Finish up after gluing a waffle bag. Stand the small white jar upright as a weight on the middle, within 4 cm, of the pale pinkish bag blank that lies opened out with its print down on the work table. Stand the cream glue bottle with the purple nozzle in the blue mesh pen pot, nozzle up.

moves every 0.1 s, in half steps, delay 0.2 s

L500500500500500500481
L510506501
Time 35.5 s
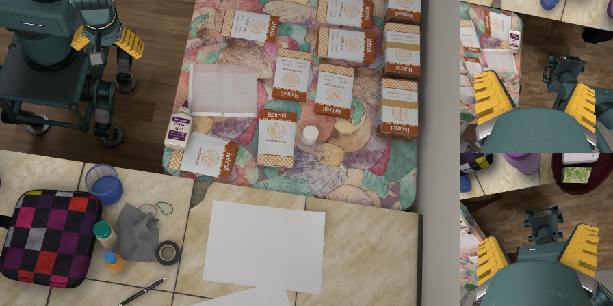C568 R351765408500600500401500515087e310689477 L448754412500600500401500515087e436687493

L528518501
L555534504496494499500
L580548504493488496500
L595558507488482495500
L603562508483474493500
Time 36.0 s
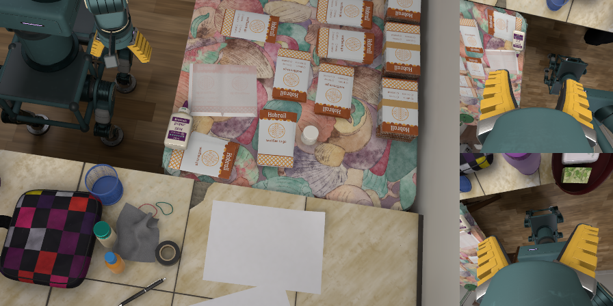C568 R351765408500600500401500515087e310689477 L456759412501600498401501512069e436687492

L605564508478470491500
L607564506478470491500
L609564506478468491500
L607562506478468491500
L607564509480468490500
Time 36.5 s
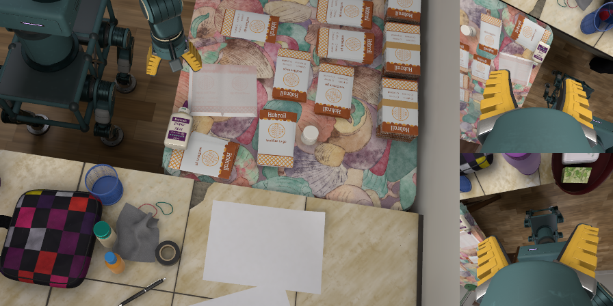C568 R351765408500600500401500515087e310689477 L483776414509598483401507488069e440690488

L608564507478470489500
L607564506477470490500
L608564507477468490500
L607564506478468491500
L605562505480470490500
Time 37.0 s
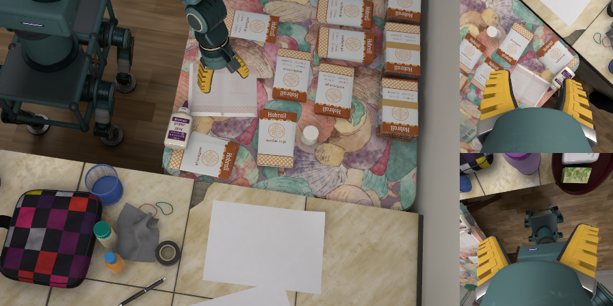C568 R351765408500600500401500515087e310689477 L512793415523592469409509459069e449697478

L605564505480470490500
L604568503478468491500
L602574502478468491500
L595576498478470491500
L586580493483476493500
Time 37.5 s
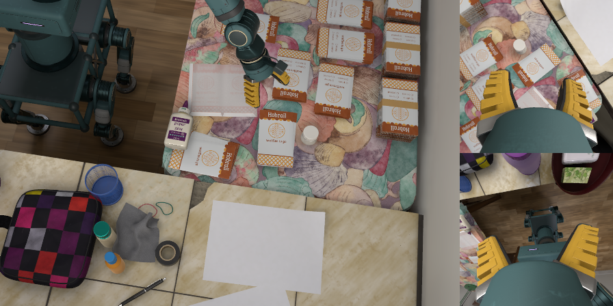C568 R351765408500600500401500515087e310689477 L540811417540583462426505433069e466712471

L574582488487484494500
L553572488493490496500
L533556489
L516534488
L508520491
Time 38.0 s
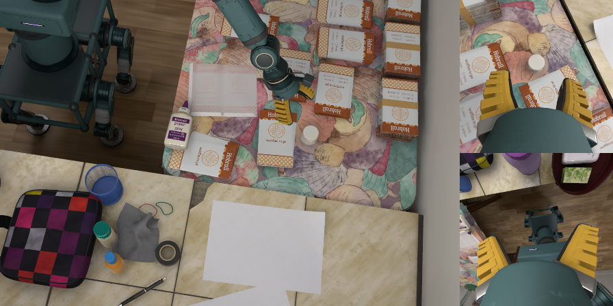C568 R351765408500600500401500515087e310689477 L559831415550577461438500422069e481736470

L502508494
hold
L498500499
hold
hold
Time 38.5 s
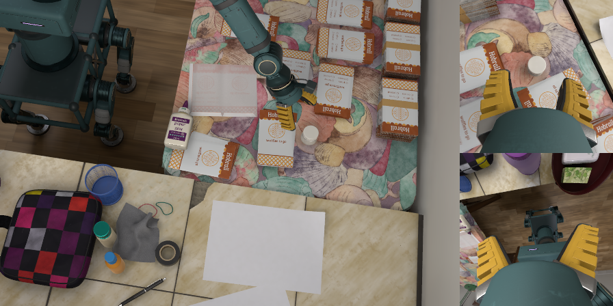C568 R351765408500600500401500515087e310689477 L561835414550577460438500422069e483741468

L504508495
L512522489
L520540480
L528552474498500499500
L530550475
L526540480498500499461
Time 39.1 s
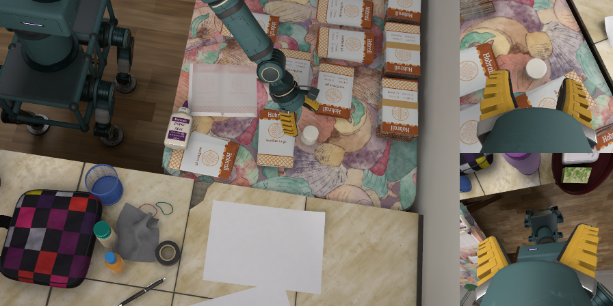C568 R351765408500600500401500515087e310689477 L564841411550577460438500422069e484747466

L519528485
L513520488500500500500
L509514492
hold
hold
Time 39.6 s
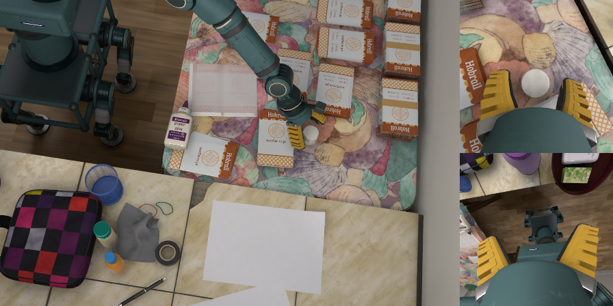C568 R351765408500600500401500515087e310689477 L569849406550576460437500422067e485763461

hold
hold
hold
L500480500500500500490
L497458503
L485430511
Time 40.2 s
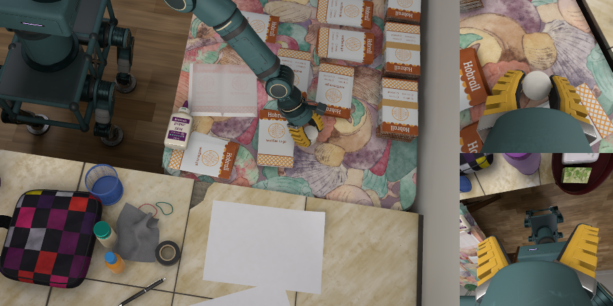C568 R351765408500600500401500515087e310689477 L569850406550576460438500422037e485764461

L467418519
L444430536
L422458549
L406480558
L403494559
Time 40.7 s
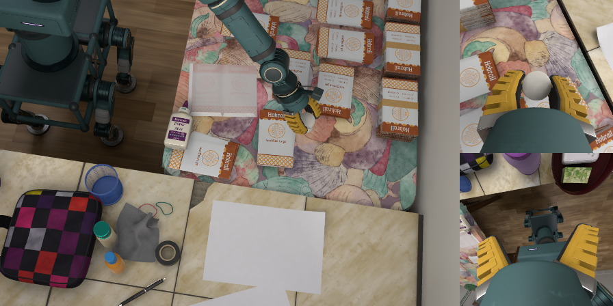C568 R351765408500600500401500515087e310689477 L563834411551576460438500422037e483744466

L402498560
L402500560
L402500560
L402502560
L404510557
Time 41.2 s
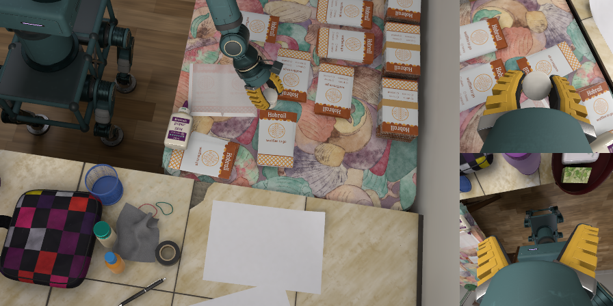C568 R351765408500600500401500515087e310689477 L537831426551576460438500422037e480725483

L409522555
L425548546e519522524
L447570533e536552516
L470572519e537560509
L489554506
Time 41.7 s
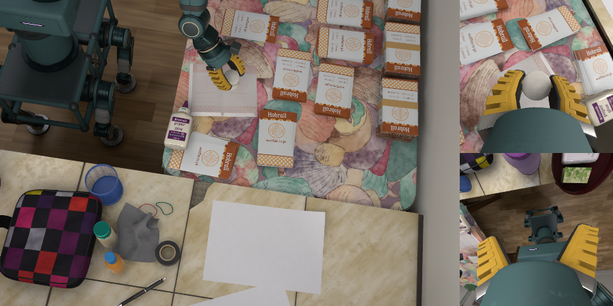C568 R351765408500600500401500515087e310689477 L513835441551576460438500422037e479721492

L497536503
L499526502
L500514500
hold
hold
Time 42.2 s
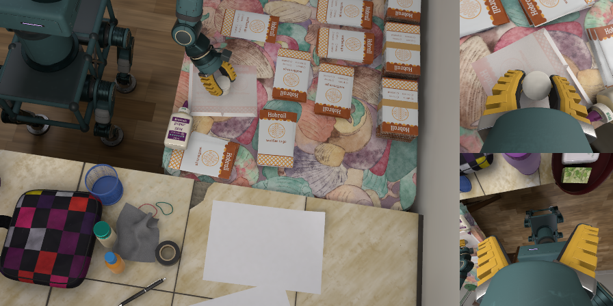C568 R351765408500600500401500515087e310690477 L509849444551576460438500422037e486733493

hold
L500500500
L500500500500500500530
hold
hold
hold
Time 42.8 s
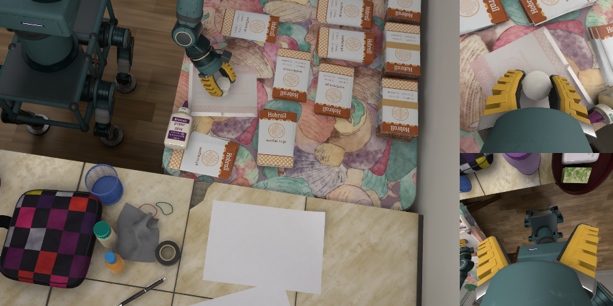C568 R351765408500600500401500515087e310690477 L509850443550576460438500422037e486733493

hold
hold
L499498502
L495482503
L488460508502502501500
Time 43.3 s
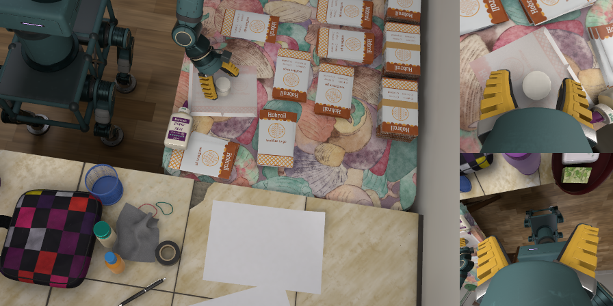C568 R351765408500600500401500515087e310690477 L509850443550576460438500422069e486733493

L479434511503508503500
L472422510506518502500
L467434501512532505500
L465454491517546507482
L465470482520554507500
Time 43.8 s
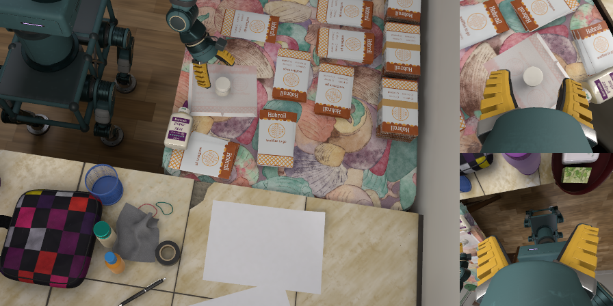C568 R351765408500600500401500515087e310690477 L504835446545578458430502428069e478720494

L463478478520554507500
L462482474522552509500
L461486471522554509500
L460492470519554509500
L461496471519552509500
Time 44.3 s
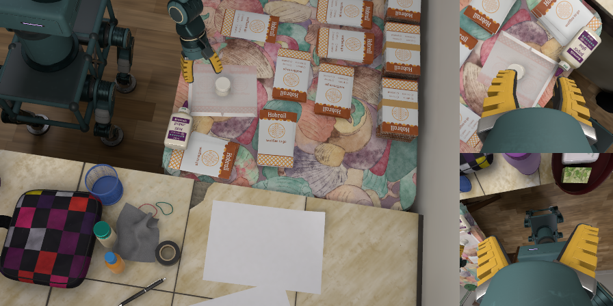C568 R351765408500600500401500515087e310690477 L494828440519589458405506469052e469709494

L463506473519548509500
L467514474517544507500
L477524480512530505500
L485530487506516502500
L491524492
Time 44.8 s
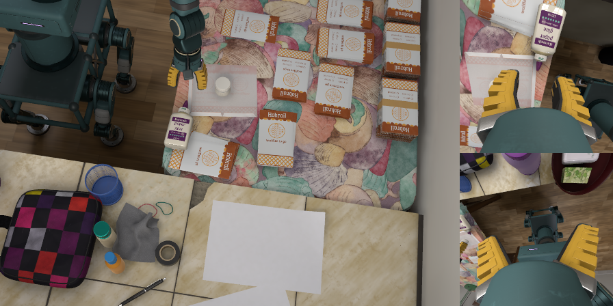C568 R351765408500600500401500515087e310690477 L485829433497595470401500513052e470710490

L497514497500502500500
L500506500
hold
hold
L500514497
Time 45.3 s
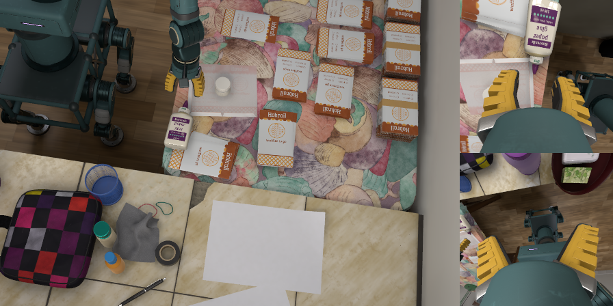C568 R351765408500600500401500515087e310690477 L483834432494596472402500518052e472714487

L499532492
L499550486497502500500
L498560485494502500500
L498554487494500500500
L498542490496500499500
L498526493497500500500
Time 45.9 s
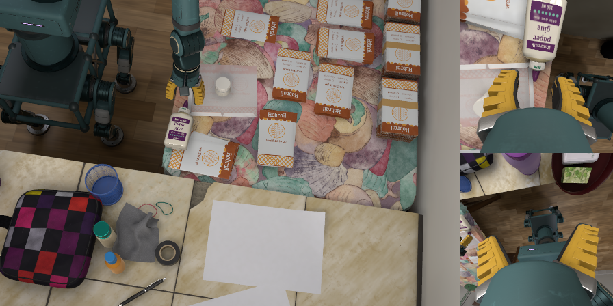C568 R351765408500600500401500515087e310690477 L483843429494595470402500519052e477721482

L498514496
L501506498
hold
hold
hold
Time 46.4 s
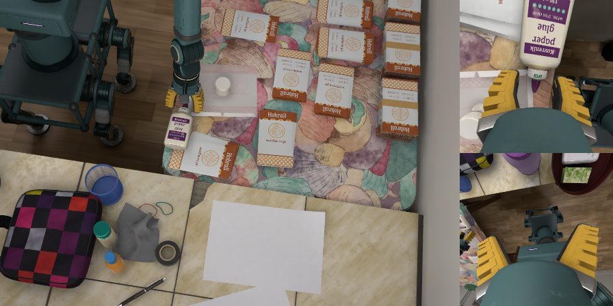C568 R351765408500600500401500515087e310690477 L483850428494595468402500519052e480727479

L500510500
L500520497498500499460
L500516497498500499460
L500506500500500500460
hold
L500500500
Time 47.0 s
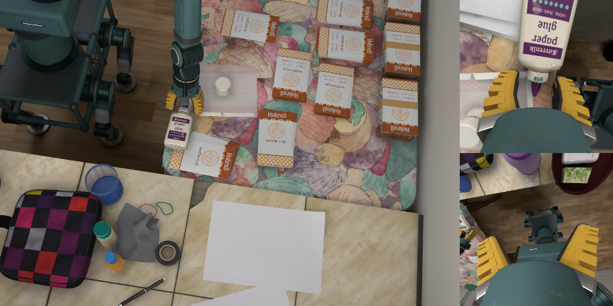C568 R351765408500600500401500515087e310690477 L483853427494594468402500519052e480729477

L501500498500500500464
hold
hold
hold
hold
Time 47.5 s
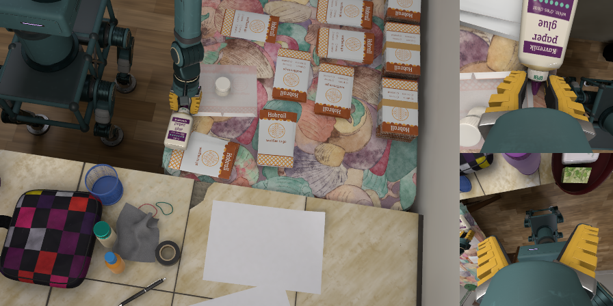C568 R351765408500600500401500515087e310690477 L483852427494594468402500519026e480729478

L500492497513500498500
L500478494525500496500
L496462489538500493500
L496452486546500490500
L496446478553500488500
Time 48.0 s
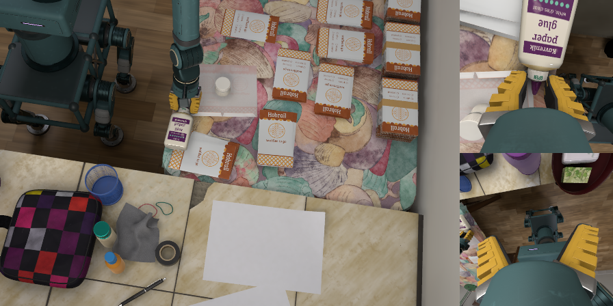C568 R351765408500600500401500515087e310690477 L483850427495597475402500519026e476726472

L495442469562500488500
L495442461566500486500
L492448455566500486500
L490452448569500486500
L491460444569502486500
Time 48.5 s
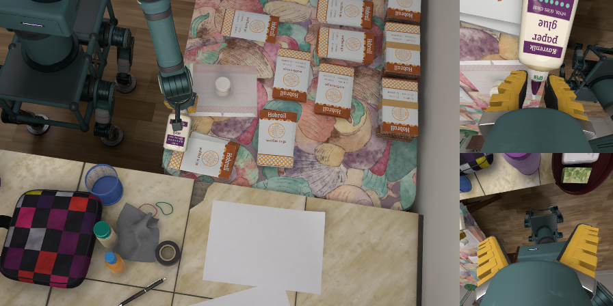C568 R351765408500600500401500515087e310690477 L482837421505597524402500519026e459720452

L488462438566506486500
L485460436564514485500
L482456436558524482500
L476452436554534481500
L470446444546544482500
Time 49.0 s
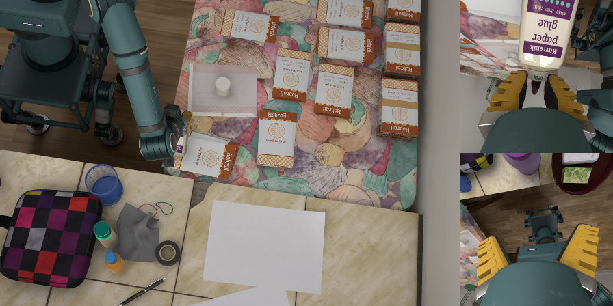C568 R351765408500600500401500515087e310690477 L479825406518566573403501524025e447738430

L466438454534554482500
L464432465522562487500
L463428473509566492500
L462430477503566497500
L457436476500566500500
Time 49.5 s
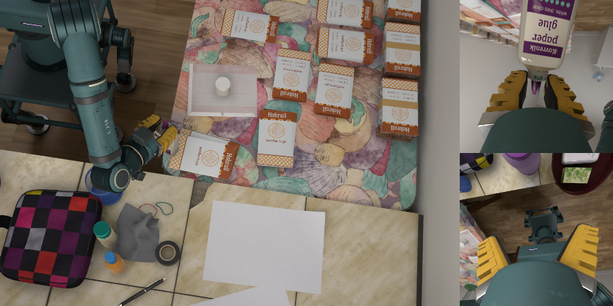C568 R351765408500600500401500515087e310690477 L471811392559532574422501562025e429741420

L451444470500566500500
L448454465500566500500
L444466461500566500500
L441480458502566501500
L439492454500566500500e489466525
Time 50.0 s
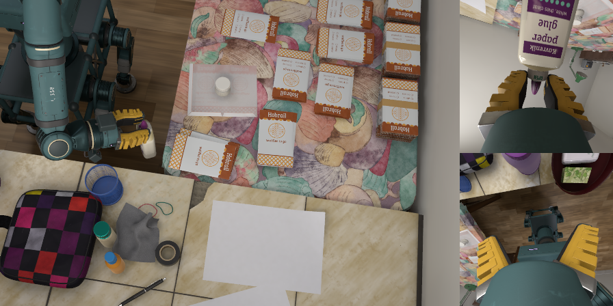C568 R351765408500600500401500515087e310690477 L459795385592530527472501596025e418719430

L439498454500568500500
L443502455500566500500
L442506454500564500500
L446510458500556500500
L457514464500544500500
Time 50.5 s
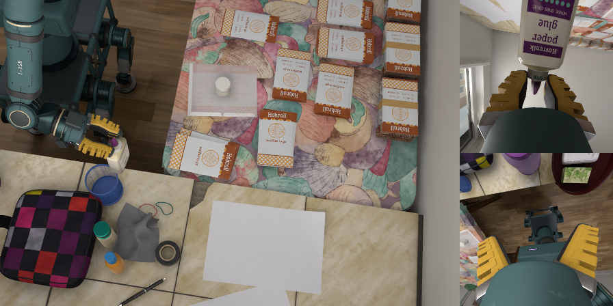C568 R351765408500600500401500515087e310689477 L443792373590530469532501595025e414710437

L470514474500528500500
L483510483500514500500
L492506491
hold
hold
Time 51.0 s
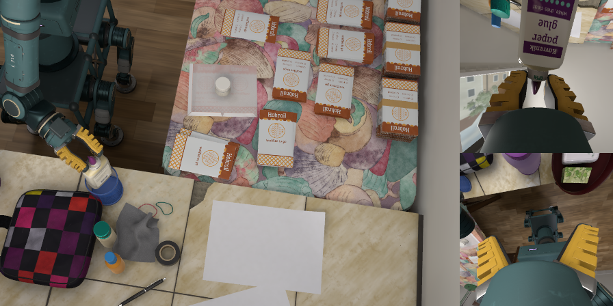C568 R351765408500600500401500515087e310689477 L433795365575530441562501578025e413709437

hold
L499504502497500497500
L497512503495500493500
L497520503495500493500
L499522502
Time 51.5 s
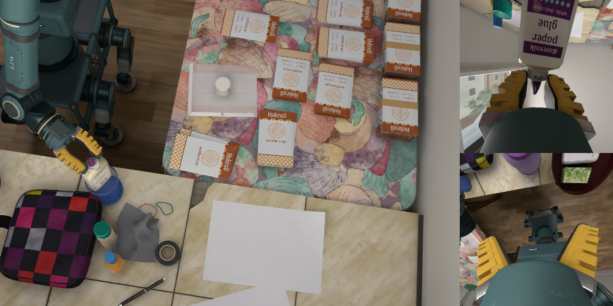C568 R351765408500600500401500515087e310689477 L433796365575528440562501578025e413710436

L502526501
L502536501
L502556501
L504566498
L500562500
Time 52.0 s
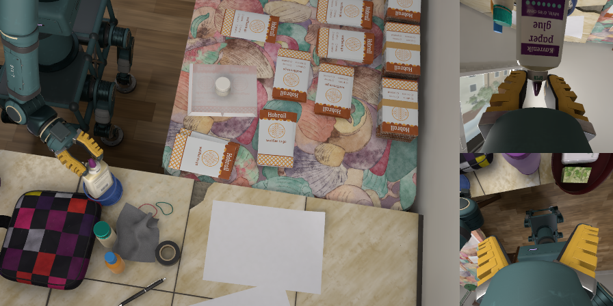C568 R351765409500600500401500515087e310689477 L432803365575525439562502578026e411715431

L499560502
L500552500
L498542499
L500528500
L499520502
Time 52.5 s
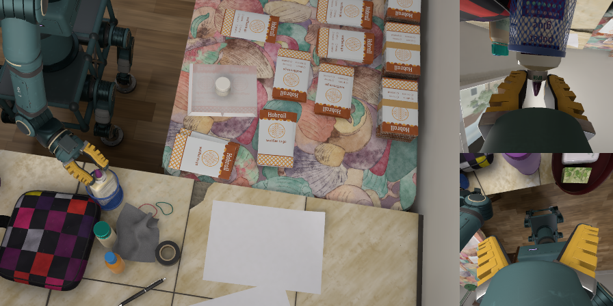C568 R351765408500600500401500515087e310689477 L433819365576525440562500578026e408727423

L500512500
hold
hold
hold
L503504497506500502500
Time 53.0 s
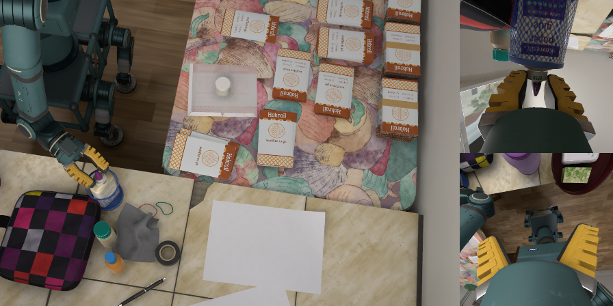C568 R351765408500600500401500515087e310689477 L432821365576525439562500578026e407730421

L502500489511500502500
L503500484514500502500
L503500484513500503530
hold
L500498497502502501500
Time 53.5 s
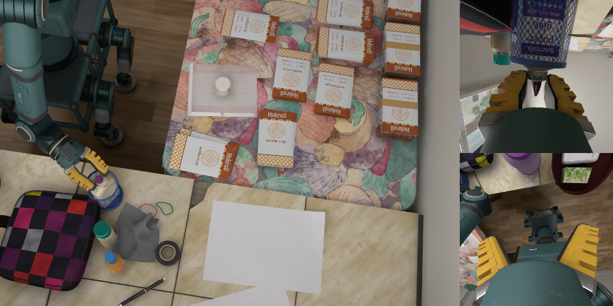C568 R351765408500600500401500515087e310689477 L433822362575530442562495578026e408729422

hold
hold
hold
L499500502
L489494509
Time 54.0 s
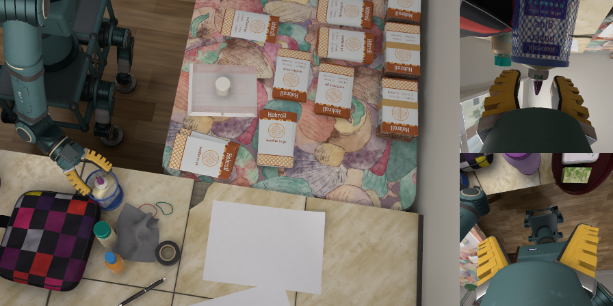C568 R351765408500600500401500515087e310689477 L433821362575532442563494577049e408728422

L477484517e498484509
L463468526e494472516
L458454532501498498500
L458434532
L465420528
